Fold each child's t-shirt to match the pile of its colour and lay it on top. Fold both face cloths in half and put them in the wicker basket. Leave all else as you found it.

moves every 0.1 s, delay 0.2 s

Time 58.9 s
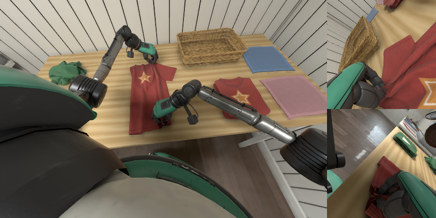C560 R492622300499600500401499485001t516544621i520560625m505560624r487557622l473559609e582573255 L474616398500598521401503486000t514456621i517442625m504446623r488448622l473447610e429576308 E526554

Rr500499500
Ri500483493
Rt503524488m500492497
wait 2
R499499499i501482493m501491496r500499500l500499500
R497496499 L499499500
R496492499t503524487
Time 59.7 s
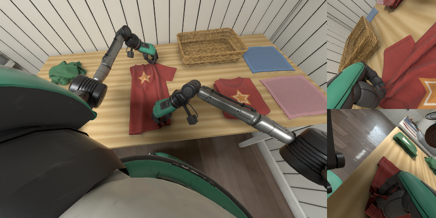C560 R492622300498600500401498485001t516544621i519560625m504560625r487556622l472558609e582573255 L474616398500598521401503486000t514456621i517442625m504446623r488448622l473447610e429576308 E526554

R495489498 L499498499
R495488498 L498497499
R494487498 L498497499
R492486498 L496496499
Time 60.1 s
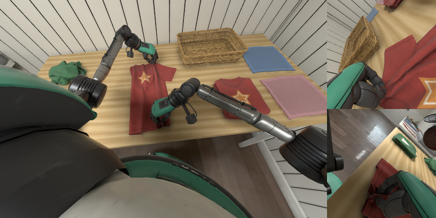C560 R490619299499600500401499485001t517544621i522560625m505560625r487555622l472557609e581572256 L474615397500598521401503486000t514456621i517442625m504446623r488448622l473447610e428576307 E526554

R490485498 L494494499
R488484498e495492508 L490490499
R485483498 L487487498
R483481497 L484484497
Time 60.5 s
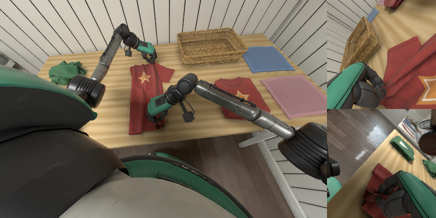C560 R487613298499600500401499486001t517544621i522560625m505560625r487555622l472557609e579569259 L472613397501598521401503486000t514456621i517442625m504446623r488448622l473447610e426575307 E526554

R481480497 L482482497
R479479497 L479479497
R478479496 L477479497
R478479496 L476477497
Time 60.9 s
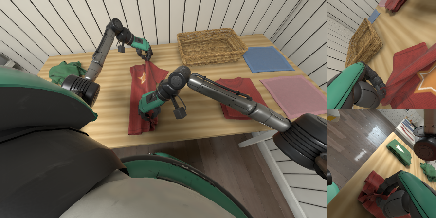C560 R479605297499600500401499486001t517544621i522560625m505560625r487555622l472557609e574566264 L464606396500598521401503486000t514456621i517442625m504446623r488448622l473447610e421573306 E526554

R477479496 L476477497
R477479496500500501500e487480514 L476476496
R478480497e490470516 L476477496
R479482497e489470515 L478478497
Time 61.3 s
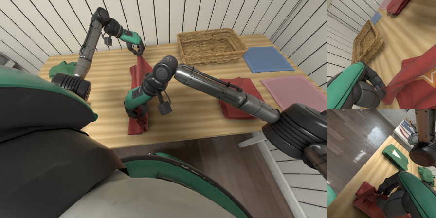C560 R469596296499600500401499485001t517544621i522560625m505560625r487555622l472557609e567561269 L454597395500598521401503486000t514456621i517442625m504446623r488448622l473447610e415570306 E526554

R480482496e487473512 L479479497
R482484496e488475509 L480480497
R484485497e489477507 L483482497
R487488498e490481506 L485486498
